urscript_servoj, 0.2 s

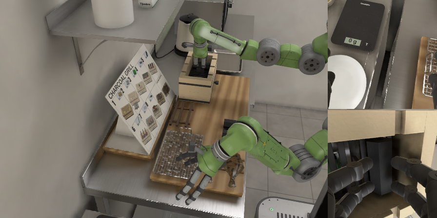R joints 3 28 53 29 23 -135 128, 631 -341 1058, 0 -44 -90, 0 -90 44, 22, tips 18 -19 146, 18 19 147, -18 19 146, -18 -19 147. L joints 31 5 34 99 55 -123 120, 568 429 1087, 63 14 -77, 21 -98 0, 126, tips 18 74 147, 18 -74 147, -18 -74 147, -18 74 147. Torso joints 768. Base. Camera 459 1047 1866, 20 -75 -62, -97 -24 -2
servoj([0.0607, 0.4865, 0.9308, 0.5011, 0.4047, -2.3577, 2.2405]) # right
rq_move(210) # right
set_thumb([0.018, -0.019, 0.146]) # right
set_index([0.018, 0.019, 0.147]) # right
set_middle([-0.018, 0.019, 0.146]) # right
set_ring([-0.018, -0.019, 0.147]) # right
servoj([0.5431, 0.0918, 0.5919, 1.7196, 0.9531, -2.1391, 2.0869]) # left
rq_move(0) # left
set_thumb([0.018, 0.074, 0.147]) # left
set_index([0.018, -0.074, 0.147]) # left
set_middle([-0.018, -0.074, 0.147]) # left
set_ring([-0.018, 0.074, 0.147]) # left
set_torso([0.768])
set_base([0.000, 0.000, 0.0000])

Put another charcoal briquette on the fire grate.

servoj([0.0578, 0.5082, 0.9854, 0.4631, 0.4585, -2.4214, 2.2662]) # right
rq_move(203) # right
set_thumb([0.018, -0.020, 0.146]) # right
set_index([0.018, 0.020, 0.147]) # right
set_middle([-0.018, 0.020, 0.146]) # right
set_ring([-0.018, -0.021, 0.147]) # right
set_base([0.000, 0.000, -0.0001])
